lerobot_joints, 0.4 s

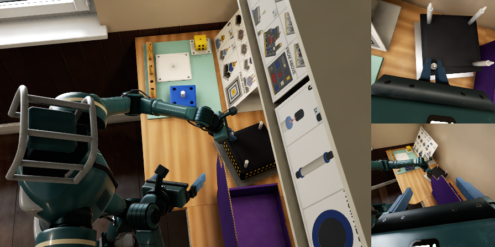R joints 84 38 -31 128 -90 89 9, 364 -61 516, 46 69 -56, 89 -32 33, 110. L joints 30 33 -28 97 -155 79 32, 575 273 108, 56 4 -83, 7 -100 0, 12. Torso joints 409. Base. Camera 357 -547 1623, 2 51 -86, 100 -7 -1
{"right_j1.pos": 83.8, "right_j2.pos": 37.6, "right_j3.pos": -31.0, "right_j4.pos": 128.2, "right_j5.pos": -89.7, "right_j6.pos": 89.0, "right_j7.pos": 8.5, "right_grip.pos": 100, "left_j1.pos": 30.0, "left_j2.pos": 33.3, "left_j3.pos": -28.1, "left_j4.pos": 96.8, "left_j5.pos": -154.6, "left_j6.pos": 78.7, "left_j7.pos": 31.6, "left_grip.pos": 11, "t1.pos": 409.5, "forward.pos": 0.0, "left.pos": 0.0, "turn_left.pos": 0.0}

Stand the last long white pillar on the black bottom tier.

{"right_j1.pos": 83.8, "right_j2.pos": 37.6, "right_j3.pos": -31.0, "right_j4.pos": 128.2, "right_j5.pos": -89.8, "right_j6.pos": 89.0, "right_j7.pos": 8.5, "right_grip.pos": 100, "left_j1.pos": 29.9, "left_j2.pos": 33.3, "left_j3.pos": -28.1, "left_j4.pos": 96.7, "left_j5.pos": -154.7, "left_j6.pos": 78.4, "left_j7.pos": 31.6, "left_grip.pos": 25, "t1.pos": 409.5, "forward.pos": -0.1, "left.pos": 0.2, "turn_left.pos": 0.0}
